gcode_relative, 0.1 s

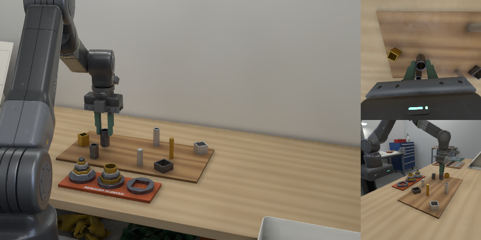R 681 108 875, 0 0 -100, 9 -100 0, 27. Base. Camera -599 -496 1476, 90 25 -37, 28 -96 3

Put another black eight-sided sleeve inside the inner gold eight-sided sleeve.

G91 G1 X-16.5 Y-9.4 Z13.9 A0.0 B-0.1 C-0.5 S16.7
